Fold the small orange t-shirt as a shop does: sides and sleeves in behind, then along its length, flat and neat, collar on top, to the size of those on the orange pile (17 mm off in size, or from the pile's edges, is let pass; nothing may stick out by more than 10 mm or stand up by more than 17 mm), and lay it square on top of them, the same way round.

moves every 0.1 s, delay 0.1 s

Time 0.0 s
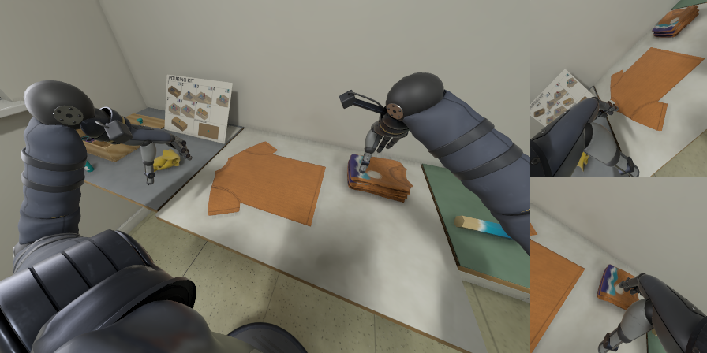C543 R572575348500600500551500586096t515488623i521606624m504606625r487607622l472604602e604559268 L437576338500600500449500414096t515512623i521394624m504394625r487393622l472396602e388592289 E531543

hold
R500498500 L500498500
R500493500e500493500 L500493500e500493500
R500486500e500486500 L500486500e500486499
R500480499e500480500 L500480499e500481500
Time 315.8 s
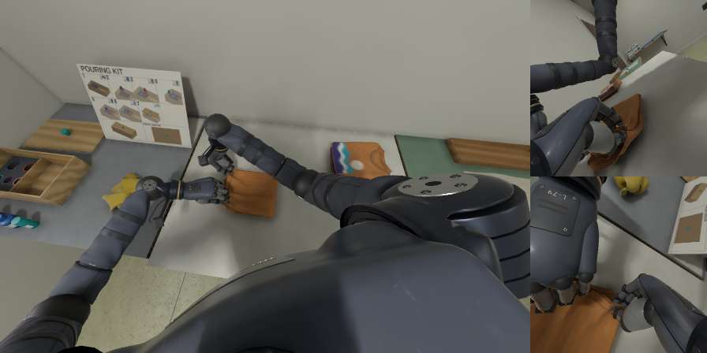C560 R467646337546587485417549527000t516543622i521556625m504554624r487551621l472554609e533614307 L464646307545589507412546487000t516457623i522441626m504445625r487449622l472447609e399611229 E475560

R501505500501500502500 L501506500499500502500
R501507500501500503500 L501507500500500503500
R500508500501500503500 L500508500500500503500
R500508500501500503500 L500508500500500503500
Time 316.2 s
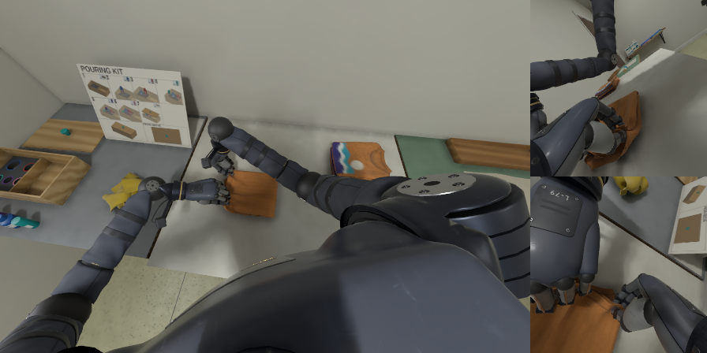C560 R467649337543589486415545527000t516543622i521556625m504554624r487551621l472554609e536616305 L464649307542591506410542487000t516457623i522441626m504445625r487449622l472447609e399611229 E475560

R501508500501500503500 L501508500500500504500
R501508500501500503500e510502500 L501508500499500503500
R501508499501500503500e510502501 L500507500499500503500
R501506500501500503500 L500506500
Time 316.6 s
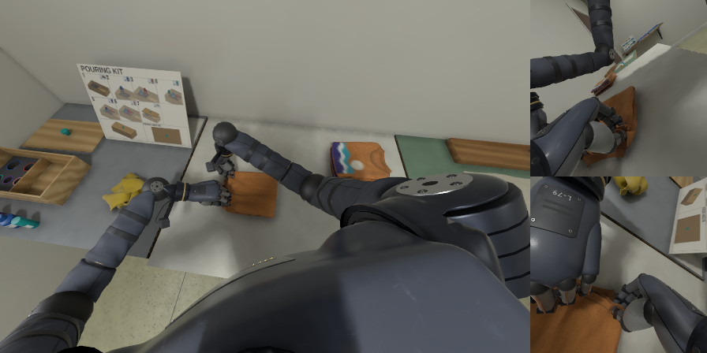C560 R467652337540591488413541528000t516543622i521556625m504554624r487551621l472554609e538617305 L464653307538592505409539486000t516457623i522441626m504445625r487449622l472447609e399612230 E475560

R500504500 L501504500500500502500
R499502500501500504500t501512496i499490497m501497499r500501500 L501502499500501505500t501485494i499513496m501505498
R500500499502499508500t500505499i500494498m500499500r500503500l500502500 L500500500499502510500t500493497i499508497m501503498r500497500l500497500
R500499500503498511500t500495502i500501500m500504501r500507500l500506500 L499500500498502513500t499504501i499502499m500497500r500492500l500494500
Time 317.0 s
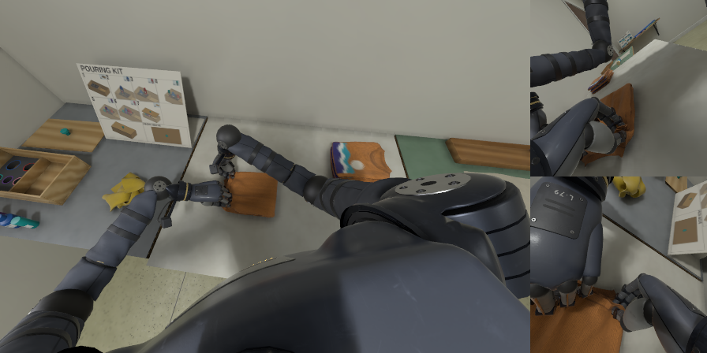C560 R467654337534593489411536528000t516543622i521556625m504554624r487551621l472554609e541618304 L464654307532595505406532487000t516458623i522442626m504445625r487449622l472447609e399611231 E475560

R500500500504497511500t499491502i500502500m500505501r500508500l500506500 L500499500498502513500t499507501i499499499m500496500l500493500
R499500500503498510500t499488502i500505500m500507501r500508500l500507500 L499500500499502511500t499510501i499496499m500493500r500491500l500492500
R498499500502498509500t499489501i500505500m500505500l500506500 L499500500499502509500t499510501i500496500m500494500l500494500
R498500500502498507500t500488501i500506500m500505500r500506500l500507500 L498499501499503507500t500508500i500494500m500493500r500494500l500493500
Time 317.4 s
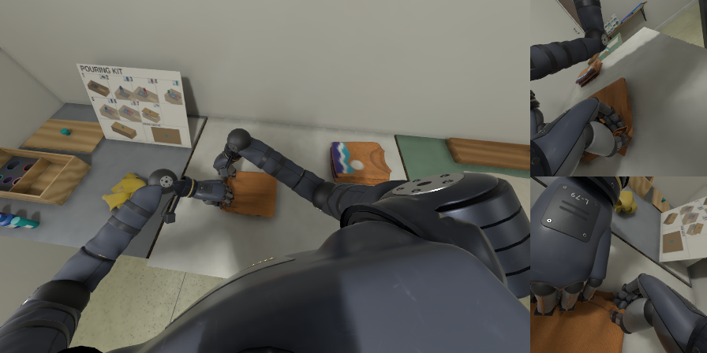C560 R466653337519598495406520526011t515534624i521560625m504560626r487560621l472561609e547620300 L463654307514599501402515490011t515466624i521439625m504440625r487440622l472439609e397608236 E475560

R499500500502498506500t500494500r500504500 L498499501500503506500t500504500i500495500m500494500
R499500500501497505500t500496500i500505500m500505500r500506500l500506500 L498500501500503505500t500504500i500493500m500495501r500495500l500494500
R498500500501497504500 L498500500500503503500i500494500r500496500
R497500501501498503500t500497500i500505500m500505500r500505500l500505500 L497500500500503502500t500505500i500492500m500496500r500494500l500495500
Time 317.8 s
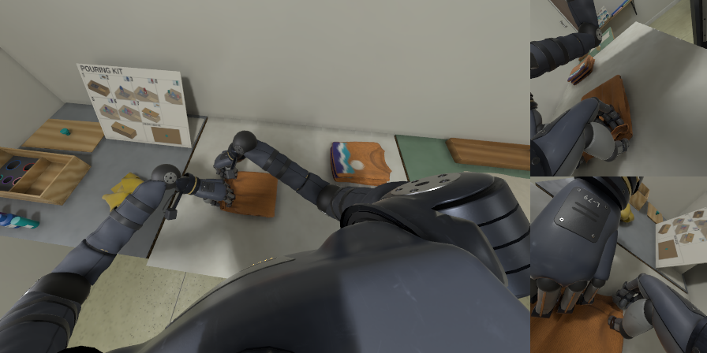C560 R465653337510599498403510522025t515526624i521566625m504566625r487567621l472569609e551622298 L462653307506600501400506495026t515473624i521432625m504433625r487433622l472431609e397606240 E475560

R497500500501498503500m500504500 L497500500500503502500r500496500
R497500500500498502500t500495500i500505500m500505500r500504500l500504500 L498500501500503502500t500505500i500493500m500495500r500495500l500495500
R498500500500498502500r500503500l500503500 L498500501500503502500m500496500
R497499500t501494500i500504500m500504500r500504500l500504500 L498500501t500504500i500495500m500494500r500496500l500496500
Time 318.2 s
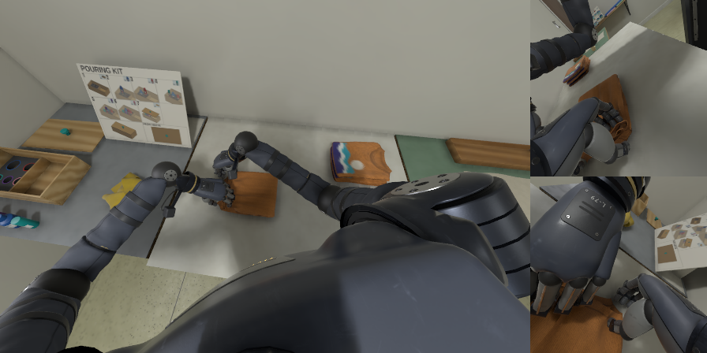C560 R464653337507600499402507520033t515522624i521571625m504571625r487571621l472573609e551622298 L461653307503600500400503499035t515477624i521425625m504428625r487428622l472427609e397605241 E475560

R498500500500499501500i500503500 L498500501500502501500m500495500
R498500500500498501500t501494500i500504500m500504500r500504500l500504500 L498500500500503501500t500504500i500496500m500494500r500496500l500496500
R498500500t500498500 L498500500
R499499500500499500500 L498498501500501500500m500497500
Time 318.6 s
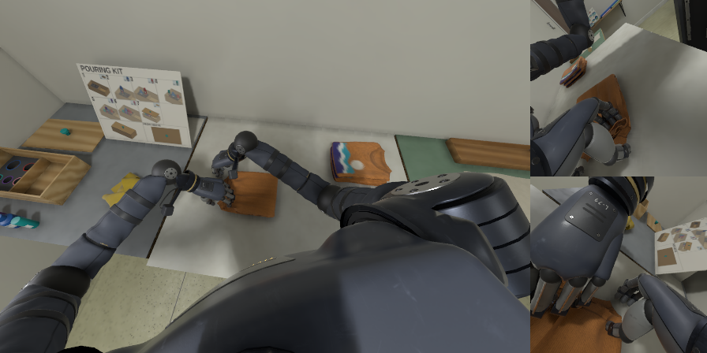C560 R463653337505600499402505518043t515517624i521575625m504575625r487575621l472577609e551622298 L459653307502600500400502502044t515481624i521421625m504422625r487424622l472423609e397605242 E475560

R500496500500499499500t500501500 L499495501500501500500i500500501
R500494499500499498500l500501500 L501493500500501499500i500501501m500501500
R500492499500499498500 L502492500500501499500i500503500m500502500
R501492499500499498500 L501493501500501499500i500503500m500503500
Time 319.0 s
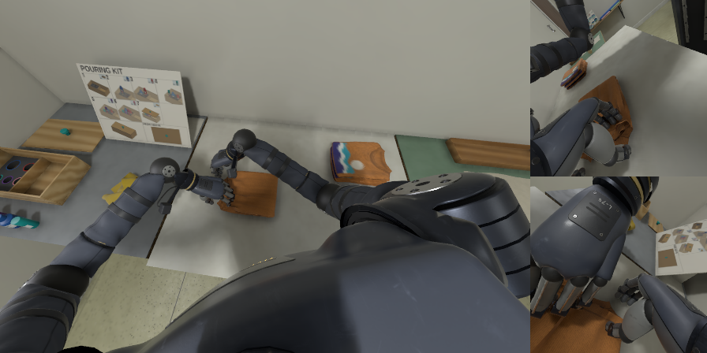C560 R462651337507600499402507516044t515517624i521576625m504576625r487577621l472579609e550621299 L459651307503600500400503504046t514483624i521421626m504421625r487423622l472421609e397604243 E475560

R502494499 L501494501500501499500i500503500
R502496499499499499500t500499500i500501500m500501500r500501500 L502495501499501499500t501501500i500501500m500501500r500499500l500499500
R502497500499499498500 L503496501499501499500
R502497500 L503498501500501499500
